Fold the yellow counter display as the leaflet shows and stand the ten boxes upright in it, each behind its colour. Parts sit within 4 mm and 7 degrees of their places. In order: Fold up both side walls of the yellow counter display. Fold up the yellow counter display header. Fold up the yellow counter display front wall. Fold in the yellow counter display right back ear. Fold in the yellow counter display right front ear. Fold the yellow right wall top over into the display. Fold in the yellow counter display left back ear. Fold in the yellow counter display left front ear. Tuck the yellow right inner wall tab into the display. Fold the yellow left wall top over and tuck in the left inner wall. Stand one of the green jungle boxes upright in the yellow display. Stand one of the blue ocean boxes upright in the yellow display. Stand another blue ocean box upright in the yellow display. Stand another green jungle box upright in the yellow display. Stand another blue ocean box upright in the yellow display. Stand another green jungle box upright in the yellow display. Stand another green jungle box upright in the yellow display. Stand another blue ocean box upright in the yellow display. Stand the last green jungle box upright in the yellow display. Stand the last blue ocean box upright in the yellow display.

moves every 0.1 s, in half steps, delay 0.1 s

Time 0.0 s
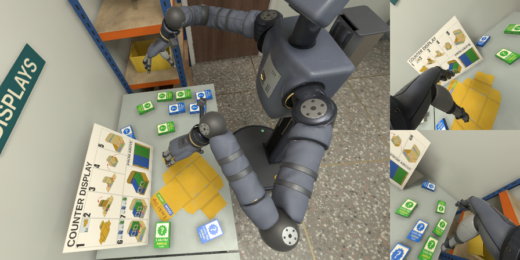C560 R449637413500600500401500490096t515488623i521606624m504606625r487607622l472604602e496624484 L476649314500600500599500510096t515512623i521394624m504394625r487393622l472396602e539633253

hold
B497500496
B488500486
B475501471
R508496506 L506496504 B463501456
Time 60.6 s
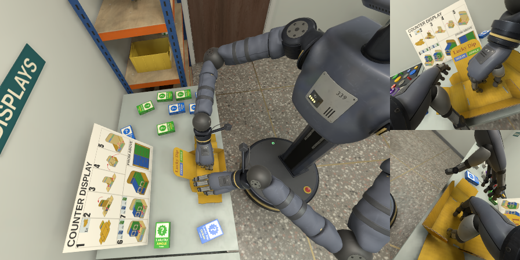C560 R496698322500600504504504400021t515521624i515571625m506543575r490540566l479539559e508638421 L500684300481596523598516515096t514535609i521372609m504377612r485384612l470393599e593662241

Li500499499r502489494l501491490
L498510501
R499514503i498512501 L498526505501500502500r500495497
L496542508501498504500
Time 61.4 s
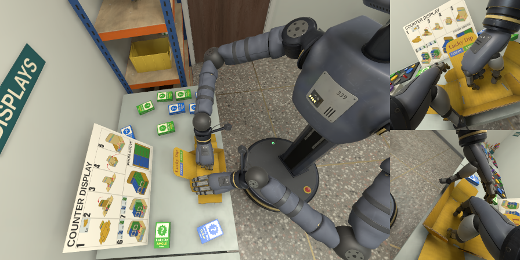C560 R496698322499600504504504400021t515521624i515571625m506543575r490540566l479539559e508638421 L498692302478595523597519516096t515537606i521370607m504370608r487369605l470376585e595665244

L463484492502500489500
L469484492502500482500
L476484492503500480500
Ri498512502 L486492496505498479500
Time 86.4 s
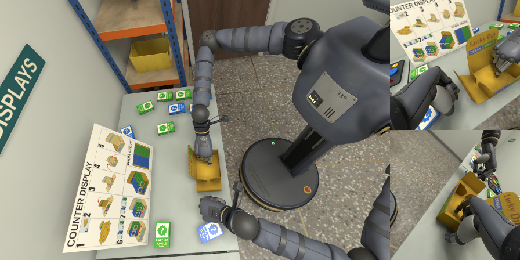C560 R495699330500600499506499400038t515510625i515583625m506544574r490540566l478539559e504621427 L496688281504593538599500489000t521456580i517451625m506457574r490460567l478461560e593649231

L497492486473516497500
Rr499500500 L499494490480512499500
L499498496489508500500
L497498499496504499500
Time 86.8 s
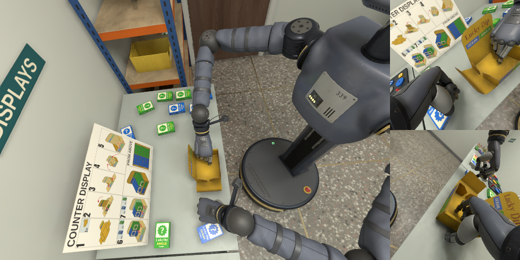C560 R495699330500600499506499400039t515510625i515583625m506544574r490540566l478539559e504621427 L496686276509598518597495477000t521456580i517452624m506457574r490460567l478461560e588645230

L497502499
L499502498
Ri500503501
hold
hold
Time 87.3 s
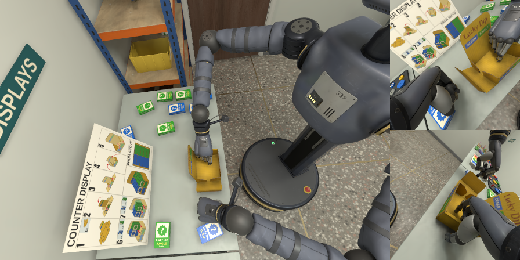C560 R495699330500600499506499400038t515510625i515583626m506544574r490540566l478539559e504621427 L496686276510598515597494476000t521456580i517452624m506457574r490460567l478461560e588644230

Ri500504500 Lt500500508i499491503
Lt498508529i498472504
Lt495533543i496454502
Lt495551535i499455499l501500500
Rr501500500 Lt496546516i500464495
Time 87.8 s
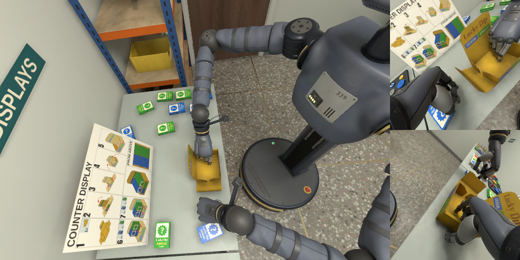C560 R495699330500600499506499400038t515510625i515583626m506544574r490540566l478539559e504621427 L496686276510598515597494476004t519463608i515430629m506457574r490460567l478461560e588644230

Ri501504499 Lt498529500
Lt499513497
hold
hold
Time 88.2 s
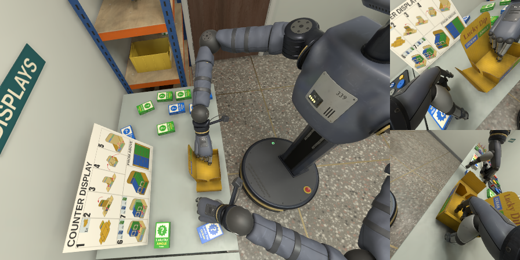C560 R495699330500600499506499400039t515510625i515584625m506544574r490540566l478539559e504621427 L496686276510598515597494476067t515508624i515396624m506457574r490460567l479461560e588644230

hold
R501512502i500503501 L499500498498508501500t500489502i500505502
Rr499500500 L499498496494518500500t500483502i500511502
L499496496492528501500t500484501i500511501
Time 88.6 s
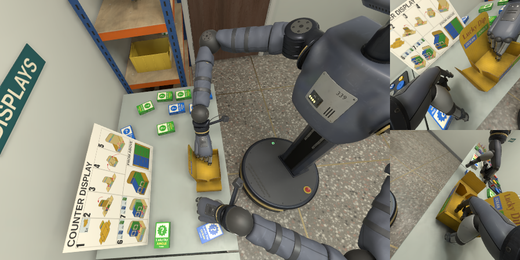C560 R495699330500600499506499400039t515510625i515584625m506544574r491540566l478539559e504621427 L497686276510599514596494472066t515508624i515397625m506457574r490460567l479461560e588644230

R501514502 L498496494490534501500t500489500i500512500
L500498494490536501500t500490500i500510500
L500498494490538501500t500486500i500512500
L500498494492538503500t500487500i500512500
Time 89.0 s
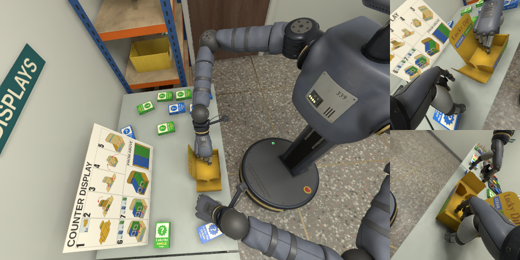C560 R495699330499600499506499400038t515510625i515583625m506544574r490540566l478539559e504621427 L497685274511599504586492450042t515491625i515412626m506457574r490460567l479461560e585642230

L500500494496538506500t500490500i500511500
L501502496500538506500t500501500i500502500r500500499
Ri499503501 L501502496505538507500t501491498i501511498m500500498r500499498l500500499
L501504497509538507500t500501500i500502500m500500501r500500499l501500500
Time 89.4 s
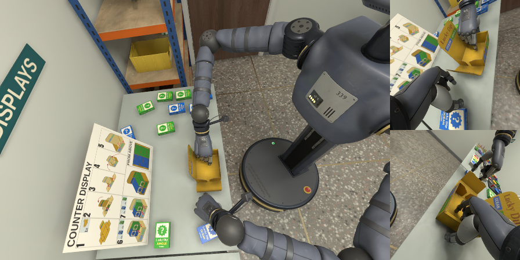C560 R495699330499600499506499400038t515510625i515583625m506544574r490540566l478539559e504621427 L497685273507600499569494428027t515482625i515423626m506457574r490460566l479461560e583641231

Ri499504500 L501508497512536509500t501490498i501512498m500500499r500500499l500500499
L500510500516534509500t500502501i499499501m500500501r500500501l500500501
L500510500520532510500t500492499i500507499m500500499r500500499l500500499
Ri500504500 L500510500523530511500t499504501i499496501m500500501r500500501l500500501
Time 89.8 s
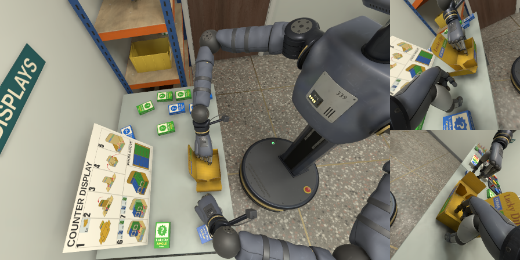C560 R495699330500600499506499400038t515510625i515583626m506544574r490540566l478539559e504621427 L497686274502600506550504414016t516475624i516431624m506457573r490460565l479461559e582643233

L500512500523530511500
L499514503522530509500
L498512501524530508500t500502500
L499512503524530508500
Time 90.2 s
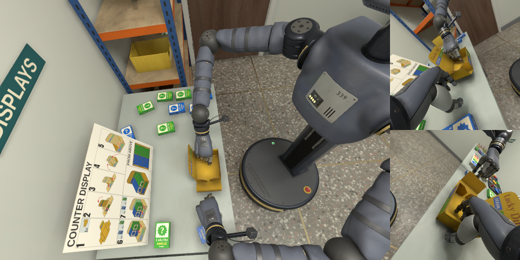C560 R495699330500600499506499400038t515510625i515583625m506544574r490540566l478539559e504621427 L498688275498597525526525407021t515479625i515428625m506457574r490460566l478461560e580646237

L498512501522528509500
Ri500504500 L498512501518524508500
L499508503515518505500
L498498518510510503500
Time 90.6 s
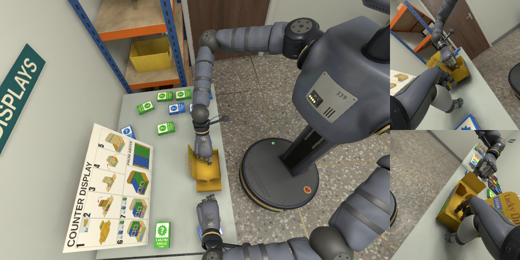C560 R495699330500600499506499400038t515510625i515583625m506544574r490540566l478539559e504621427 L498690276498591540506540409021t515479624i515428625m506457574r490460566l478461560e573647243

L497488533504504501500e498500501
Ri500504500 L496484544508500499500
L497486546515500499500
L497494550519500500500
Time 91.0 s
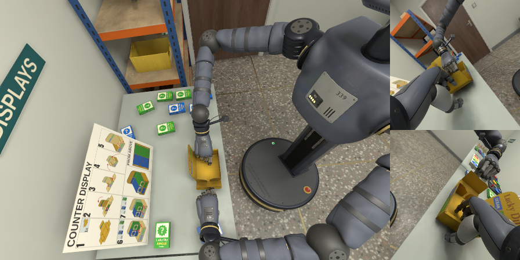C560 R495699330500600499506499400039t515510625i515583625m506544574r490540566l478539559e504621427 L497687283498589546503546411021t515479624i515428625m506457574r490460566l478461560e572647245

L495496551520500501500
L496502548517500500500
L496504544515500501500
L497508539511498500500
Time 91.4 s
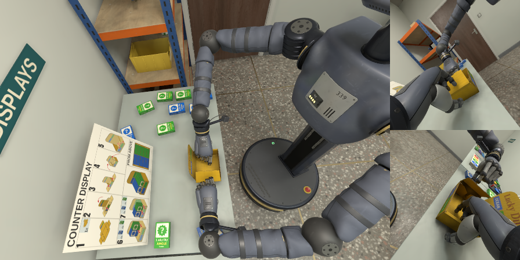C560 R495699330500600499506499400039t515510625i515583625m506544574r490540566l478539559e504621427 L497686294498582558503558418021t515479624i515428625m506457574r490460566l478461560e572652249

Ri501504501r501500500 L498510535
L498512530496500499500
L499514526485500499500
L497514522474500499500
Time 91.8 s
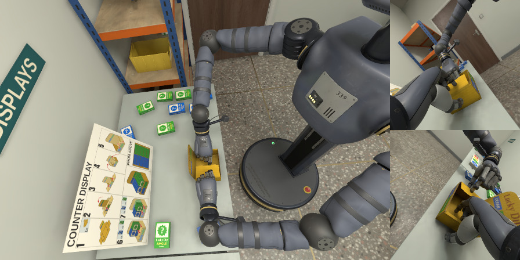C560 R495699330499600499506499400038t515510625i515583626m506544574r491540566l478539559e504621427 L497688302498581558503558419021t515479624i515428625m506457574r490460566l478461560e572655252

Rr499500500 L497518516468500499500
Ri500504500 L499522509472500499500e494484489
L499522503478500499500t501499500
L498512501478500499500t501493499i501506499m500500499r500500499l501500499
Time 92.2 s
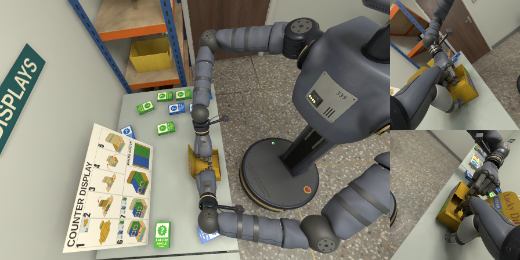C560 R495699330500600499506499400039t515510625i515583626m506544574r490540566l478539559e504621427 L497692304498592540504540409022t515479624i515427625m506457574r490460566l478461560e571653251

L498502501478500499500t501492499i501508499m500500497r500500498l501499498
L497498497483500500500r500500497l501500497
Ri499504500 L498498494489500500500t500495499i500505499m500500497
L498500494491500499500t500495499i500505499r500499498l500500498
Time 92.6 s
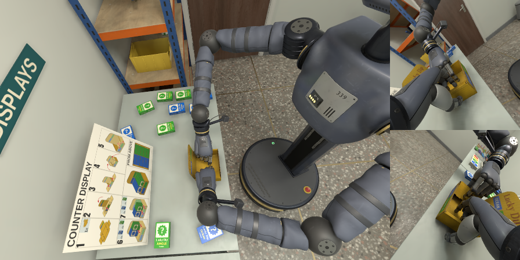C560 R495699330500600499506499400039t515510625i515583626m506544574r490540566l478539559e504621427 L497692304499596527504528404014t516473624i516432625m506457572r490460564l479461558e570650249

L498502494489500500500
Rr501500500 L498502494489500500500
L499502492491500499500i501506499
L499504490493500498500t500498500
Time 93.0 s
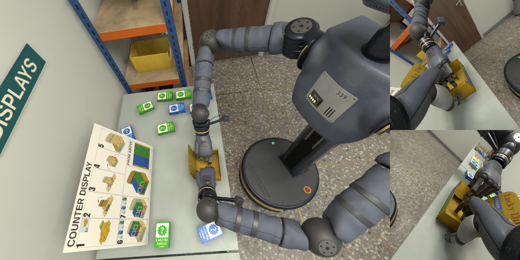C560 R495699330500600499506499400039t515510625i515584625m506544574r490540566l478539559e504621427 L497692303499598521504521402010t516470623i515432625m506457570r490459563l479461556e570649249

Ri500503500 L499504490496500499500t500498500
L499504492i500506499
Rr499499499 Lt500498500i500506499
Li500506499
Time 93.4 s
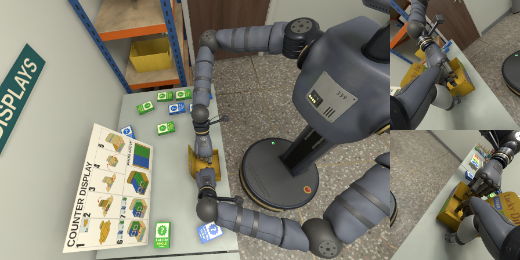C560 R495699330500600499506499400039t515510625i515584625m506544574r491541566l478539559e504621427 L497693302499598518504518402008t516468623i516433625m506457570r490459562l479461556e569648248

Lt500498500i501507499
Lt500497499i501508498
Lt500496499i501509498m500500499r500500499
Ri501502501 Lt500495499i501510498
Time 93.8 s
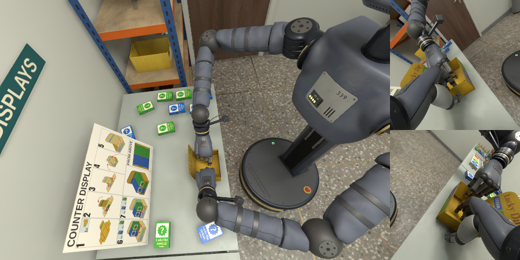C560 R495699330499600499506499400039t515510625i515584625m506544574r490540566l478539559e504621427 L497693302499598518504518402004t516465623i516435625m506457570r490459562l479461556e570648248

Lt500495499i501511497m500499499r500500498l500499499
L499506496t500495499i501512497m500499498l500499498
L499512496t500494498i502513496m500500497r500499497
L499516496t500496499i502511497m500500497l500499498
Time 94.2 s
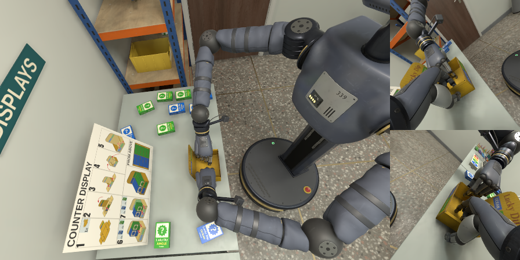C560 R495699330499600499506499400039t515510625i515583626m506544574r490540566l478539559e504621427 L497693302499598518504518402000t516462622i515437625m506456568r490459561l479460555e570648248

Rr501500500 L499520496t500499500i501508498m500500497r499499497l500499498
L499522498499500498500t499501501i500505499l500499498
Ri501503500 L499522498t500502501i500501500m500499498
L499520496i500499500
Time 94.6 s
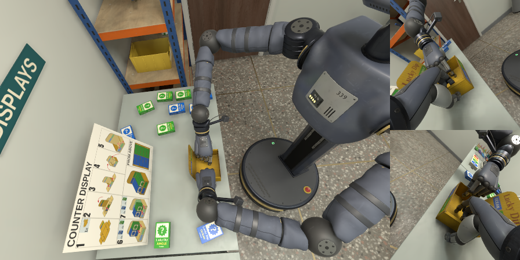C560 R495699330499600499506499400039t515510625i515584626m506544574r490540566l478539559e504621427 L497695302499598518504518402000t516463623i516441624m507456564r490458558l478458552e569649249

L501520496t500499500i500500501m500500502r500500501l501501500
Rr500500499 L501520496i500501500m500501504l501501501
Ri500502500 Lt500499500i500501500r500500502l501501502
Lt500499500i500502500m500501505
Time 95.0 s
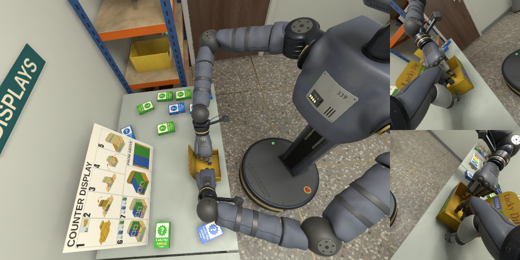C560 R495699330499600499506499400039t515510625i515584626m506544574r491540566l478539559e504621427 L497695302499598518503518402001t516463623i516439625m507455562r490458558l479459553e569649249

Lm500500502
Ri500501500r499499500 Li500501500
Lm500499500r500500499l500500499
R501498502 L501514496t500501500i500499500
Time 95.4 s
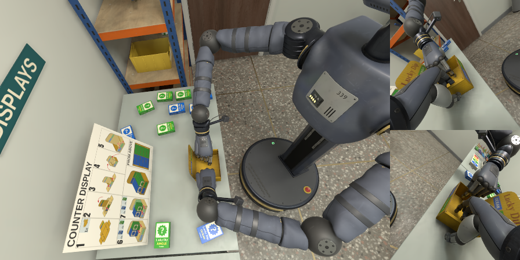C560 R495699330499600499506499400039t515510625i515584625m506544574r490541566l478539559e504621427 L497695302498598518504518402001t516463623i516439625m507454563r490458560l479460554e570649249

R501478504504502499500t500497500i501505500 L501508496t500499500i500501500m500501500
R501446502502504499500t500493500i501507500e498464513 L501502496t500501500i500499500
R504420505502508499500i500505500 L501496497t500501500
R504426518501516496500 L501478502496500499500t500505500i500494499m500501501
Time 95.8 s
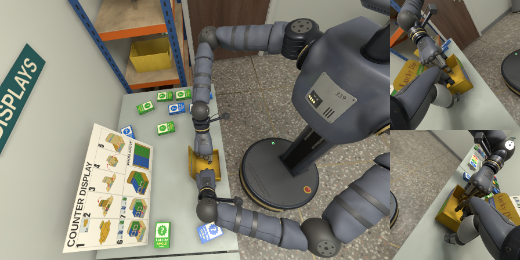C560 R496691331500600500504500400046t515506625i515589625m506544574r490540566l478539559e504618428 L497695301499599517504517402002t516464623i516438625m507454563r490458559l478460553e570649249

R501450534500526494500 L501456504489500500500t500501500i500498499
R501468544497532492500 L503446497486492496500t500511500i500489499m500501503r500500502l500500502
R501472544497532492500 L504448486487480494500t500522500i500480499m500501507r500500503l501502503e504466471
R500480536498526494500 L503456473488470491500t500535499i500469499m500502507r500500504l501502503
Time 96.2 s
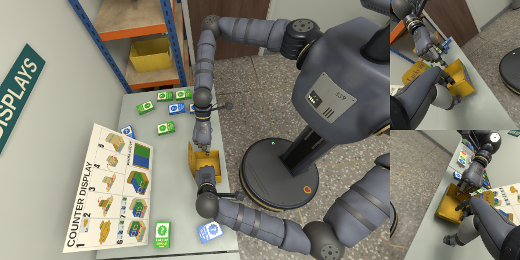C560 R496681338504600499485500401049t515503625i515590625m506544574r490540566l478539559e508612437 L497687300501600510508509401013t515471624i516430625m507456565r490458560l478460554e569645246

R500486523499518496500 L504462464490466491500t500523500i500481500m500501507l501501503
R500494513501510497500 L503472467492470490500t500511500i500493501m499500505r500500502
R500496506 L501480474494476494500i500503501r500500502l500500502
R499500503500502500500 L500488487496486495500t500498501r500500502l500500502
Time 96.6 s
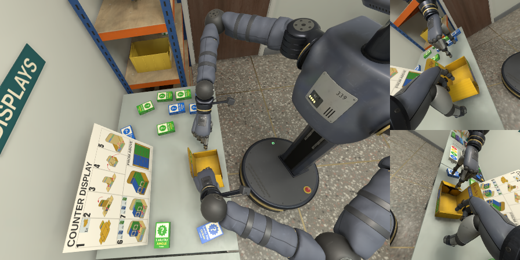C560 R496678342506600498473500404049t515503625i515590625m506544574r490540566l478539559e511610443 L498679294506600503530501405051t515498624i515407625m506457573r490459563l479461557e572640240

L500494494t500499500
Lr500501501
Lr500501501
hold
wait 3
